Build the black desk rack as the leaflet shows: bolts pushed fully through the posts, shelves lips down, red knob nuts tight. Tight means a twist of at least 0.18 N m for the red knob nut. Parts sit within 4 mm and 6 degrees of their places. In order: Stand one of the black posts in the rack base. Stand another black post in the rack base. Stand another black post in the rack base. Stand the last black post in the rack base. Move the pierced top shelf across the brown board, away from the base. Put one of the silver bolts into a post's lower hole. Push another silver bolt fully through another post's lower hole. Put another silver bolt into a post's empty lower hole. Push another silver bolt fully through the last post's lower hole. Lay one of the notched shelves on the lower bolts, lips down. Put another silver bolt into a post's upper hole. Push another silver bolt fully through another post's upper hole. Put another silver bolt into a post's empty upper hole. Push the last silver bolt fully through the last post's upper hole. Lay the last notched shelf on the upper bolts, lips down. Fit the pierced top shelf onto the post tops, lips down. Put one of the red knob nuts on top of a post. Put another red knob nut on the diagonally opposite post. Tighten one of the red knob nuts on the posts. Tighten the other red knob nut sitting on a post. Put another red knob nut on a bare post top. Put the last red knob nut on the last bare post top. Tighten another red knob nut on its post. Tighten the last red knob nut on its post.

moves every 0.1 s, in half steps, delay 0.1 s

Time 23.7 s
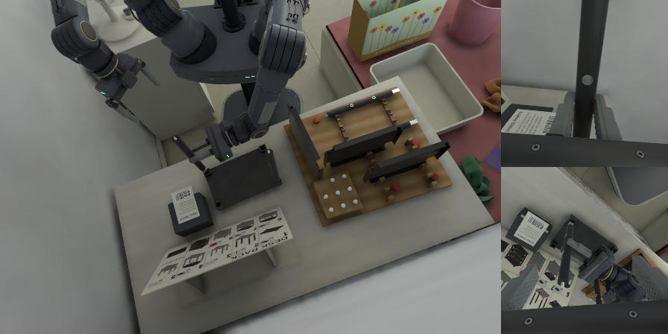C568 R400676366524597489544500590110e370600447 L414723344408509463463500593021e494644372

hold
hold
hold
L501512503e489510496
L501524503500502500500e488520492
L501530503
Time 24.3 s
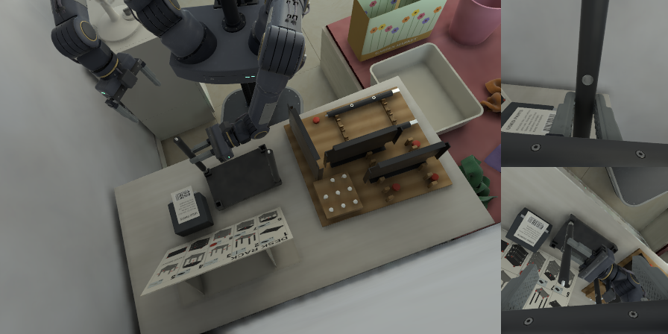C568 R400676366524597489544500590110e370600447 L414725344408509463463500593021e494645371

L501526503
L501528503
L501532503
L501528503
L501520503
